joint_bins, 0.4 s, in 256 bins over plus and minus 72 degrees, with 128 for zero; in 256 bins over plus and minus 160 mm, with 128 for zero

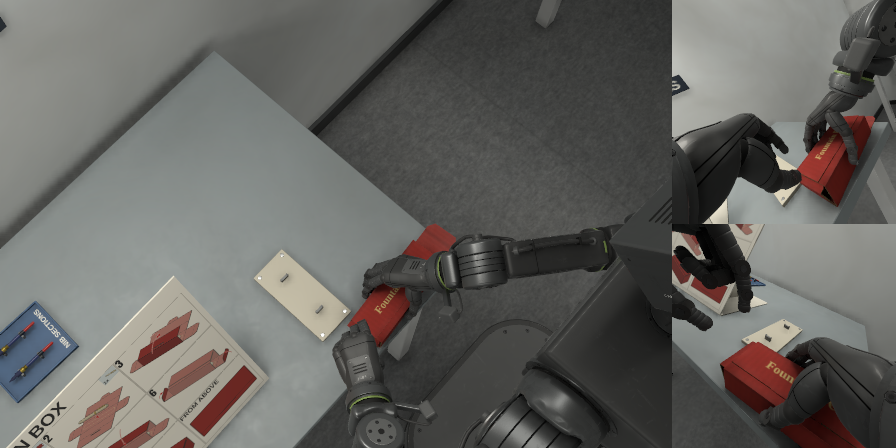R joints 1 9 -52 111 -5 -60 50, 348 103 32, -5 41 -91, 97 23 5, 63, tips 12 2 105, 17 79 105, 3 77 105, -10 75 102, -23 75 91. L joints -12 80 -45 135 127 22 -65, 326 180 103, 28 -40 -87, -81 39 -44, 15, tips 13 -20 105, 13 -59 105, 5 -36 62, -9 -34 55, -18 -33 50. Torso joints 784. Base. Camera 162 405 1467, 23 -23 -95, -74 -68 -1

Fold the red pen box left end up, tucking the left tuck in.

128 128 128 128 128 128 128 255 128 122 128 128 133 128 128 134 128 128 135 128 128 136 125 128 128 128 128 128 128 128 47 128 128 128 128 128 128 128 128 128 128 128 128 128 128 128 128 128 128 128
